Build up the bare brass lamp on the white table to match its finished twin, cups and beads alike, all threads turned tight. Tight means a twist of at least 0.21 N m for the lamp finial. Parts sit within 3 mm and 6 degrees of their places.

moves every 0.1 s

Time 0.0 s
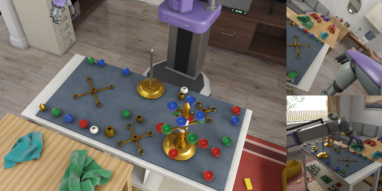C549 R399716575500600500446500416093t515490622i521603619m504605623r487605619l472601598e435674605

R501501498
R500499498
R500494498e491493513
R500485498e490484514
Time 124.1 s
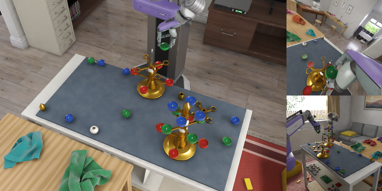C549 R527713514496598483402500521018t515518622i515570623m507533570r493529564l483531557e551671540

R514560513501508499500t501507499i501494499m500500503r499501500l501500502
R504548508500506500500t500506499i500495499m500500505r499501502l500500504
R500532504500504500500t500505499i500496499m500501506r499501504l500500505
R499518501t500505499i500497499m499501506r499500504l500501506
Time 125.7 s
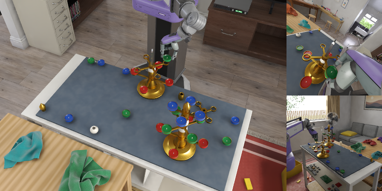C549 R530733518495599484405500530018t515518622i515570623m507532570r492529564l483531557e554687542

R497508501496500497500t500507499i500494499m500500503r499501500l501500503
R497510501t500506499i500496499m500501505r499501502l501500504
R499511500t500506499m500501506r499500504l500500505
R500511499t500505499i500497500m500501506r500500504l500500506
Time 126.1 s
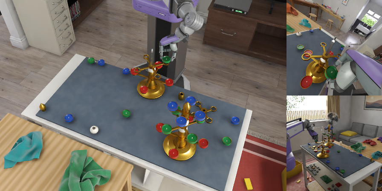C549 R529736519498598480405504530019t515517622i515570623m507533576r492529569l483531561e552689545

R500511499m500501506r500500504l500501506
Rt500504500i500497500m500501505r500501504
Rl500501504
Rt501505499
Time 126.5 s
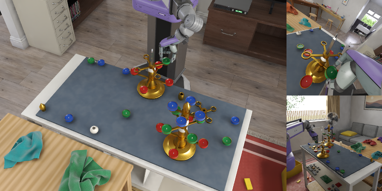C549 R529738519498598480405504530020t515517623i515570623m507534581r492530574l482532566e552691545

Rl501500501
Ri501497500
Rt500502500i500498500l501500500
R501502498500499500500t499500500i499500500l499500500
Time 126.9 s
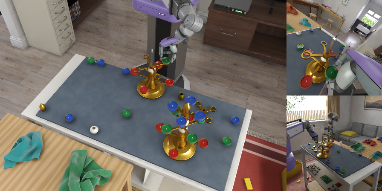C549 R529738519498598480405504530020t515517622i515570623m507534582r492530574l483531566e552691545

Rt500499500i500501500
hold
R500502499t500499500i500501500
Rt500498500i500502500l501500500
R501496496500499500500t500495500i500505500
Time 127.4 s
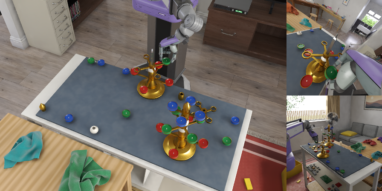C549 R529738519498598480404504529023t515515622i515572623m507534582r492530574l481531566e552691545

R504485490499497500500t500493500i500510500m500501502r500500502l501501502
R513478478497493501500t500492500i500512500m500501503r500501503
R525479463494488502500l500501504
R537488450492482502500t500498500m499501503r499501502l500500502
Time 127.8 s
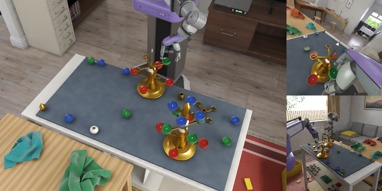C549 R534731512499597476402504521037t515507622i515584623m507535584r492531576l482532568e556686542

R544497442490479502500t500501500l500500502
R547504440489477501500t500502500
R548509439488476501500t500503500
R548511440487476499500
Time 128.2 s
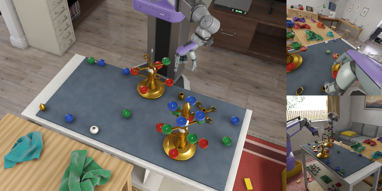C549 R551731491505594465400502493037t515509622i515585623m506536586r491532578l482532570e567687534

R548514440487475498500
R548516442487475497500
R548518442487474496500
R546524442487474495500
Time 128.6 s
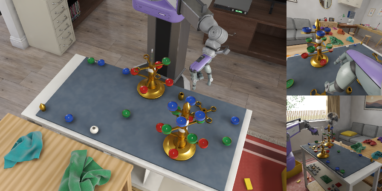C549 R569735469520587455407502462036t515510622i515585623m506536586r491532578l482532570e575695525

R543530443488475494500
R538538445489478494500
R535545446491480494500
R530552448492482494500
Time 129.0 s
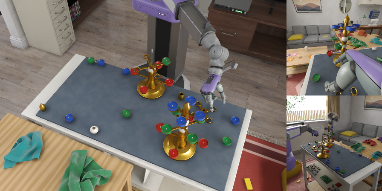C549 R586747449539579453423501437036t515510622i515585623m506536586r491532578l482532570e577709512

R526556451493484494500
R521556455494486495500
R516550463496489496500
R511539473497492497500
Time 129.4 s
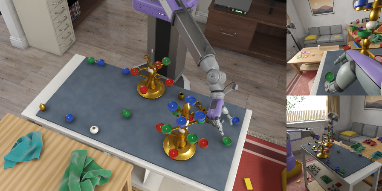C549 R594764434551573455434500425036t515510622i515585623m506536586r491532578l482532570e577728498

R506527483
R503515490499498499500
R501509495
R501506497
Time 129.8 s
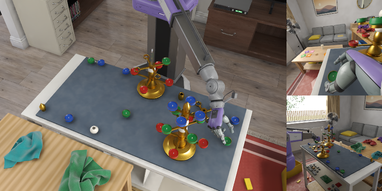C549 R597772428556571457439500421036t515510622i515585623m506536586r491532578l482532570e577735493

hold
hold
hold
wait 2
R500510499t500501499i500496500
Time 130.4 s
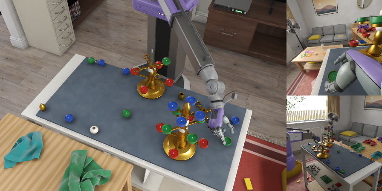C549 R597773428556571457439500421036t515510622i515585623m506536586r491532578l482532570e577736493

R500517499t500505499i500493500
R500523499t500508500i500490500
R500521499t500509500i500494500
R500516499t500507500i500494500
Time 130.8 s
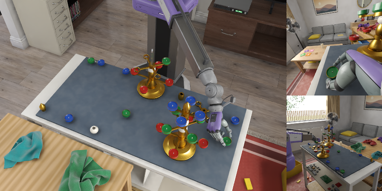C549 R597780428556571457439500421022t515518622i515576623m506536586r491532578l482532570e577741493

Rt500506500i500496500
R500503499t500498500i499500500
Rt500499499i500495499m500500499r500499499l501500500
Rt500505498i501488498m501498496r500499496l501499497
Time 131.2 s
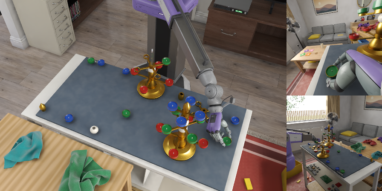C549 R597780428556571457439500421021t515518622i515573623m506536586r491531578l482532570e577742493

Rt501510498i502485498l502499496
Rt501512498i501489499m500498496r500499496
Rt501515497i501487498m500498496r500499496l502500496
Ri501486498m500498496r500499496l501500496
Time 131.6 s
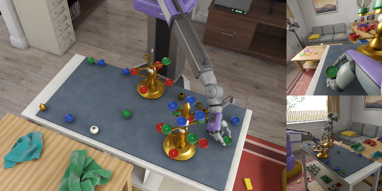C549 R597780428556571457439500421018t515519621i515571623m507533581r491530573l483531564e577742493

Rt502515497i502485497m500499496r500499496l501499496
Rm500499496r500499496l501500496
R500497500500499500500m500499496r500499496
R499487502m500499496r500499496l500500497
R496471507500498500500m500499496r500500496l500500498
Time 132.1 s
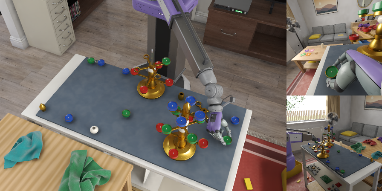C549 R597778428556571457439500420017t515519622i515570623m507532575r492529568l483531559e576741494

R493457511501497500500m500500497r500500496l500500498
R488447517501496500500
R484441521500495500500m500501498r500500497
R478441526500494500500
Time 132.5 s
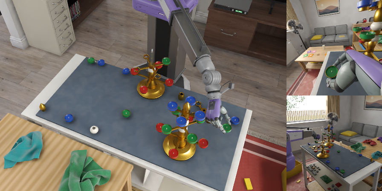C549 R593759434558571460443500418017t515519622i515570623m507532572r492529565l483531557e571723500

R472444529500493500500
R466451534500493499500
R461458537500492499500
R456467540500491500500
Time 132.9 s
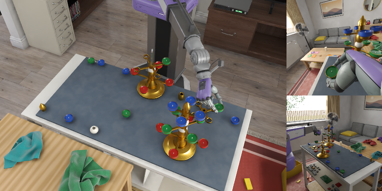C549 R581739447561571465450500413017t515519622i515570623m507532571r492529565l483531556e556706511

R451472541500490500500
R448479542500489500500
R445482541500489500500
R444486539501489500500
